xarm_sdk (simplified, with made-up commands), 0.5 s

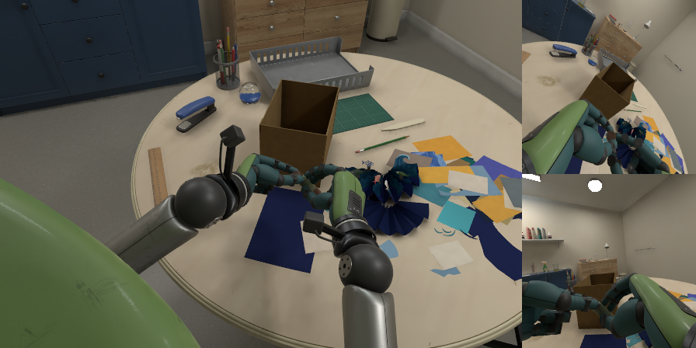R 544 -6 165, 38 76 -53, 87 -10 48, 10, tips 15 34 124, 24 59 125, 6 58 125, -10 41 64, -22 40 57. L 534 22 185, 60 -70 -38, -66 -71 25, 3, tips 13 -34 124, 15 -61 125, 6 -45 63, -10 -43 56, -22 -41 51. Camera 73 -160 677, 62 34 -70, 47 -88 -1
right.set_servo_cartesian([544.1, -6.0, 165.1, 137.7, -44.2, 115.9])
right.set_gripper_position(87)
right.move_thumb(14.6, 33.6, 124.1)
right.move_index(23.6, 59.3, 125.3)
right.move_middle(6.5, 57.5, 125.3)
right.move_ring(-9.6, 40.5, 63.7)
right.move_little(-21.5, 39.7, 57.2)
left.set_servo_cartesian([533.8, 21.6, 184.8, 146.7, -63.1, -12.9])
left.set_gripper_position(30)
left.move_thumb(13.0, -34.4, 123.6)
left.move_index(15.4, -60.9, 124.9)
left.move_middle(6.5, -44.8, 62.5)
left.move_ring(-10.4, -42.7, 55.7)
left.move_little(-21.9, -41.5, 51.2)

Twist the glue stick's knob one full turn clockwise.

right.set_servo_cartesian([544.9, -5.6, 165.3, 139.5, -44.0, 116.0])
right.set_gripper_position(0)
right.move_thumb(15.6, 40.7, 122.1)
right.move_index(23.0, 55.7, 124.2)
right.move_middle(6.3, 53.9, 124.1)
right.move_ring(-9.7, 40.5, 64.2)
right.move_little(-21.5, 39.9, 56.9)
left.set_servo_cartesian([534.1, 20.6, 185.5, 154.2, -55.9, -21.2])
left.set_gripper_position(0)
left.move_thumb(18.0, -59.4, 113.6)
left.move_index(19.6, -35.9, 114.3)
left.move_middle(6.4, -44.9, 62.6)
left.move_ring(-10.6, -43.0, 55.5)
left.move_little(-21.4, -41.3, 51.6)
